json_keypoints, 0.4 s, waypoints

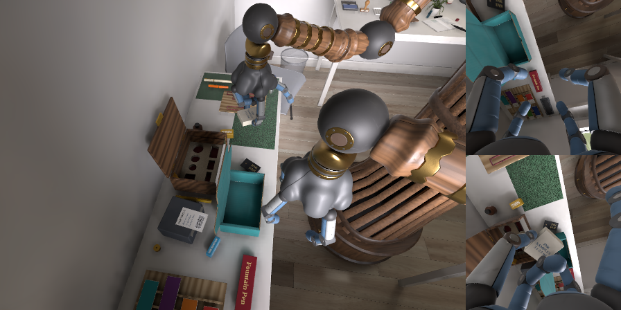R 730 -89 264, 3 0 -100, -17 99 -1, 52, tips 0 -32 186, 139 0 161, 0 40 181, 26 0 114. L 693 279 317, 4 1 -100, -98 -18 -4, 94, tips 0 57 179, 57 0 179, 0 -57 179, -56 0 179. Base. Camera 859 462 831, -7 -57 -82, -99 15 -2
{"right": {"points": [725.5, -88.3, 384.2, 735.5, -124.1, 264.6, 723.5, -53.4, 263.9], "thumb": [0.0, -31.7, 185.8], "index": [139.3, 0.0, 160.9], "middle": [0.0, 39.6, 181.4], "ring": [26.1, 0.0, 113.7]}, "left": {"points": [688.1, 276.9, 436.6, 637.0, 268.1, 314.3, 748.6, 289.0, 319.0], "thumb": [0.0, 56.6, 178.9], "index": [56.6, 0.0, 178.8], "middle": [0.0, -56.6, 178.8], "ring": [-56.4, 0.0, 178.8]}, "base": [0.0, 0.0, 0.000]}

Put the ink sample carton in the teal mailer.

{"right": {"points": [738.4, -7.8, 417.7, 738.6, -36.2, 297.7, 750.0, 19.4, 298.0], "thumb": [0.0, -27.0, 184.4], "index": [140.2, 0.0, 159.8], "middle": [0.0, 34.9, 179.9], "ring": [26.1, 0.0, 113.4]}, "left": {"points": [725.6, 306.4, 441.8, 678.9, 324.5, 318.7, 787.2, 289.4, 325.3], "thumb": [0.0, 56.5, 179.3], "index": [57.0, 0.0, 178.9], "middle": [0.0, -57.0, 178.9], "ring": [-56.7, 0.0, 178.9]}, "base": [-0.2, -0.1, 0.000]}
